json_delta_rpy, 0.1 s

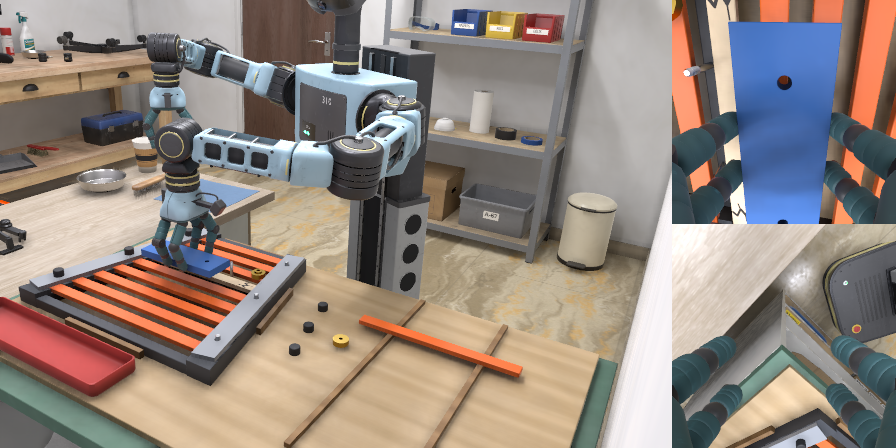R 400 -241 198, 0 0 -100, -94 34 0, 60, tips 19 -38 131, 19 38 131, -19 37 131, -19 -38 131. L 533 191 95, -1 0 -100, 91 43 -1, 50, tips 19 33 130, 19 -33 131, -19 -33 131, -19 33 131. Base. Camera 903 1178 587, -54 -75 -38, -82 57 4

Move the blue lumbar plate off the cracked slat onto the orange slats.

{"left": {"position": {"x": 7.8, "y": 4.2, "z": -6.0}, "grip": 0.31}}
